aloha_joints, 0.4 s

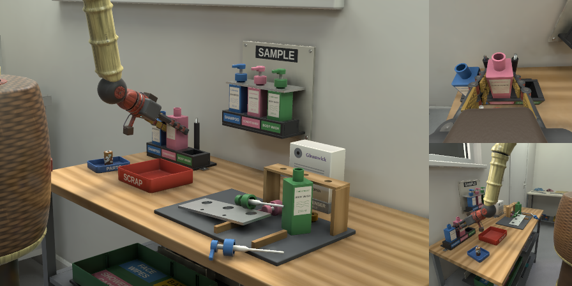R joints -38 51 35 80 26 -46 -6, 685 411 107, 81 25 -52, 29 -96 -1, 49. Torso joints 420. Base. Camera -69 -1326 517, 44 87 -23, 89 -45 1
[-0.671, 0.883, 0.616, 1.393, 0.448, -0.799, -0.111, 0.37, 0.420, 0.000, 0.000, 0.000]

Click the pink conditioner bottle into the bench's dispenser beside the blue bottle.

[-0.672, 0.882, 0.616, 1.395, 0.449, -0.798, -0.112, 0.49, 0.420, 0.000, 0.000, 0.000]
